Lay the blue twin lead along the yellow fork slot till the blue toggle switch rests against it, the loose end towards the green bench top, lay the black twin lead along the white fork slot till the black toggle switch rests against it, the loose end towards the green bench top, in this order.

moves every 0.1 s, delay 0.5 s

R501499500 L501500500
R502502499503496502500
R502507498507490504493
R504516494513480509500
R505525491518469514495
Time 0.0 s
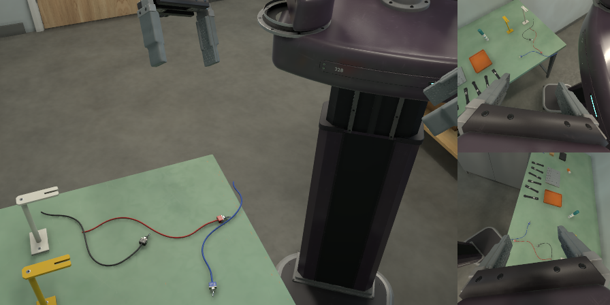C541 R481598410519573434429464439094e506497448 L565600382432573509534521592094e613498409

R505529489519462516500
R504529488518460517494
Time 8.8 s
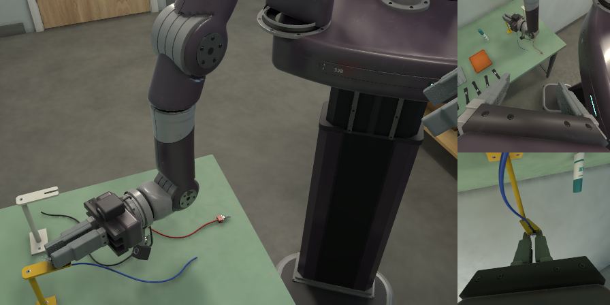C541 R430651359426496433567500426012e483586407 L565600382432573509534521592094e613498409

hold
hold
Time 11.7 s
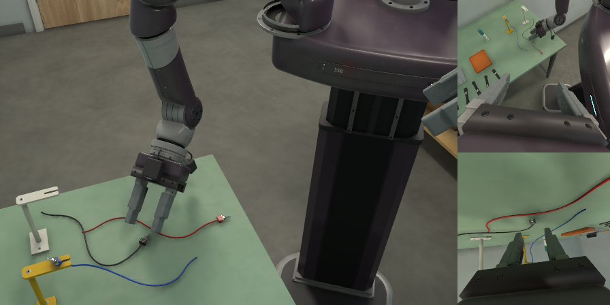C541 R457677395470562427592500462044e469572436 L565600382432573509534521592094e613498409

R501507498499500501500
R501503500
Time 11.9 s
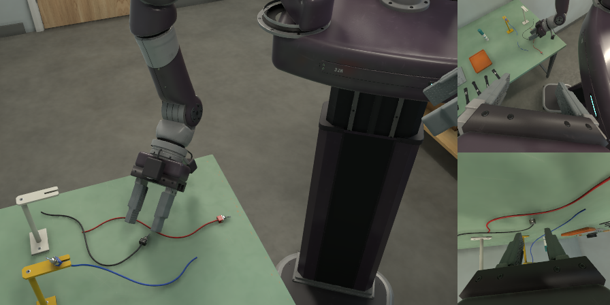C541 R457677395470562427592500462044e469572436 L565600382432573509534521592094e613498409

hold
hold
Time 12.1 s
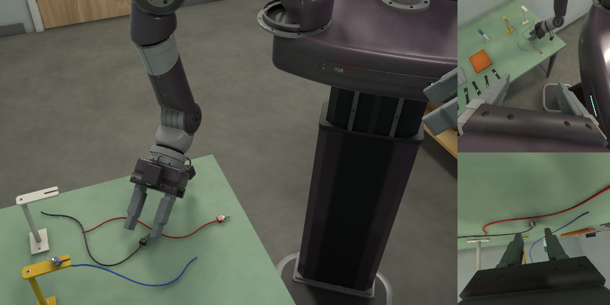C541 R457680393470560426593500463044e469575435 L565600382432573509534521592094e613498409

R501499500500500500474
hold
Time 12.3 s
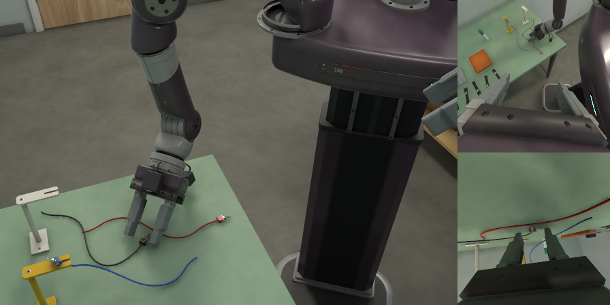C541 R456683392470560425593500463042e469578434 L565600382432573509534521592094e613498409

hold
hold
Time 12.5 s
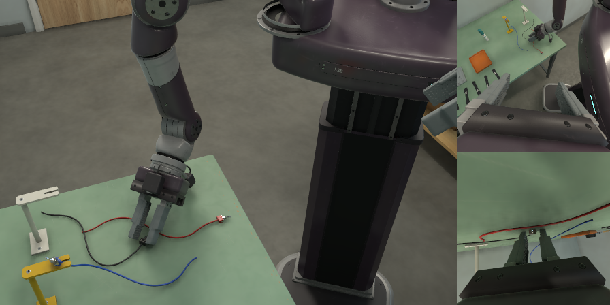C541 R457683392470559425593500463026e469580434 L565600382432573509534521592094e613498409

hold
hold
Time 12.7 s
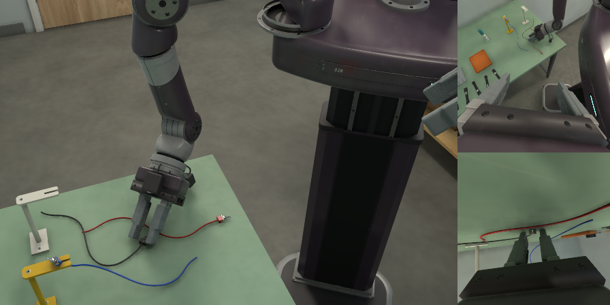C541 R457683392470559425593500463014e469580434 L565600382432573509534521592094e613498409

R500496501500501500500
R500492501500502501500
R500485501502501505500
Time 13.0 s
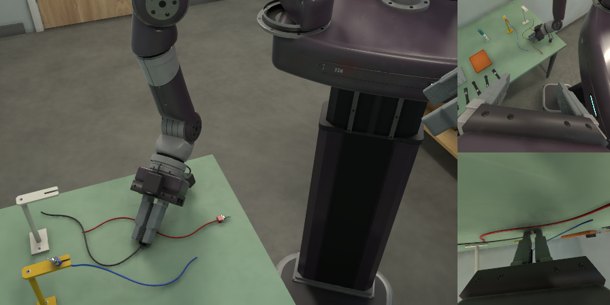C541 R457683392470559425593500463012e469580434 L565600382432573509534521592094e613498409

R499480502505497511500
R498478502510490521500
R497478503515483530500
R496478504519480533500
